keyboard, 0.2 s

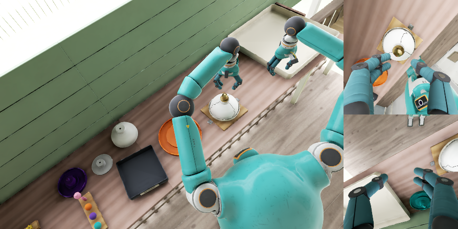R 375 852 757, 0 100 0, -97 0 -25, 56, tips 0 -37 146, 12 36 147, -12 36 147. L 124 853 689, 0 100 0, 94 0 -34, 43, tips 0 31 145, 12 -30 147, -12 -30 147. Base. Camera 2051, -13 83 54, 99 16 0

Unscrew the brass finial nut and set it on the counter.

L> a2 f8 e22
